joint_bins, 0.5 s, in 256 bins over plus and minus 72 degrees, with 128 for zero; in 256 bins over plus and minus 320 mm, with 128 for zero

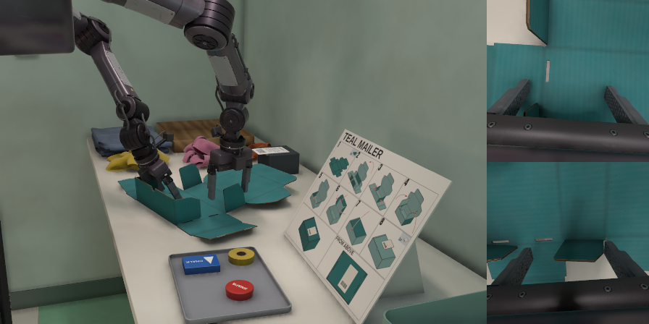R joints 69 21 -113 62 -51 1 41, 509 -134 65, -1 11 -99, 100 5 -1, 101. L joints 58 19 -122 83 -23 -49 138, 430 63 18, 48 -1 -88, -1 -100 0, 105. Torso joints 925. Base. Camera -249 -1268 535, 56 78 -27, 82 -58 1

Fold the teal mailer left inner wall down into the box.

134 138 127 153 117 130 139 231 128 128 128 128 128 128 128 244 128 128 128 128
